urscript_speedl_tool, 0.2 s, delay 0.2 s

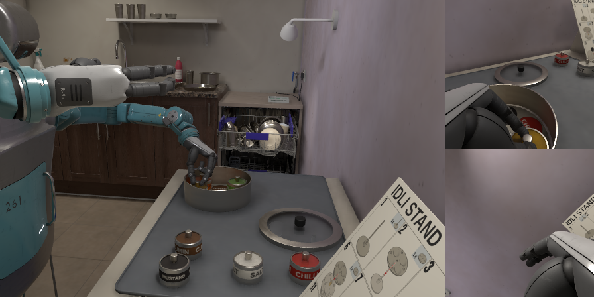R -134 48 559, 23 -9 97, 97 10 -22, 96, tips 15 -12 123, 21 106 124, 4 106 125. L -62 393 989, -15 79 -60, -97 0 24, 3, tips 16 -34 124, 16 -57 125, 7 -45 63. Camera 456, 0 29 96, 100 -2 0

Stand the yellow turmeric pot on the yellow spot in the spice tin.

speedl(in_tool([0.000, 0.000, 0.000, 0.00, 0.00, 0.00]), a=5) # right
rq_move(0) # right
set_thumb([0.000, 0.000, 0.000]) # right
set_index([0.000, 0.000, 0.000]) # right
set_middle([0.000, 0.000, 0.000]) # right
speedl(in_tool([0.000, 0.000, 0.000, 0.00, 0.00, 0.00]), a=5) # left
rq_move(231) # left
set_thumb([0.000, 0.013, 0.001]) # left
set_index([-0.005, -0.019, 0.001]) # left
set_middle([0.000, 0.000, 0.000]) # left
